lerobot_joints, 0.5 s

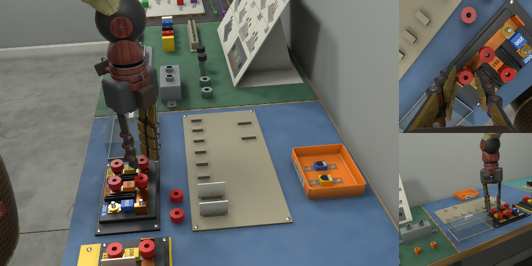R joints -18 9 42 104 0 24 50, 459 140 61, 0 0 -100, -53 -85 0, 31. Torso joints 302. Camera 696 -511 583, -15 81 -57, 99 15 -4
{"j1.pos": -18.0, "j2.pos": 9.4, "j3.pos": 42.2, "j4.pos": 103.9, "j5.pos": 0.3, "j6.pos": 24.3, "j7.pos": 50.0, "grip.pos": 24, "t1.pos": 301.7}

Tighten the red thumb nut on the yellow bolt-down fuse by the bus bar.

{"j1.pos": -17.9, "j2.pos": 9.2, "j3.pos": 42.4, "j4.pos": 103.9, "j5.pos": 0.4, "j6.pos": 24.2, "j7.pos": -18.4, "grip.pos": 24, "t1.pos": 301.7}
